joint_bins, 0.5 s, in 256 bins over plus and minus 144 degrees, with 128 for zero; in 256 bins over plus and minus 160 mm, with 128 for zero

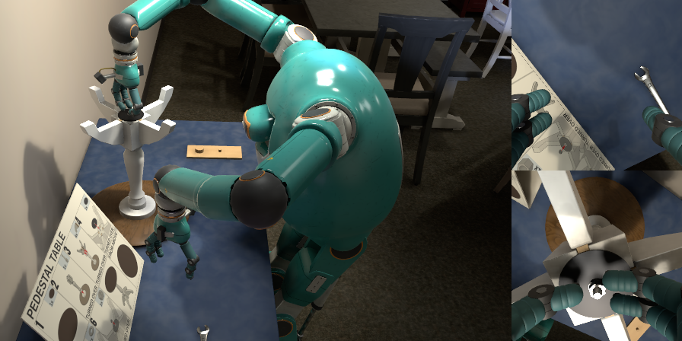R joints 123 49 -97 88 114 -80 116, 505 -89 355, 1 -1 -100, 56 -83 2, 18, tips 0 -20 130, 12 13 129, -12 18 131. L joints 86 87 -91 127 83 -66 23, 362 302 173, 1 0 -100, -80 60 0, 82, tips 0 50 145, 12 -49 147, -12 -49 147. Torso joints 461. Base. Camera 277 1202 1059, -8 -82 -56, -100 5 7

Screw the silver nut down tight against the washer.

129 128 129 127 129 126 127 36 128 130 128 128 129 129 128 127 128 128 128 128 128 128 128 128 166 128 128 128 128 128 128 128 128 128 128 128 128 128
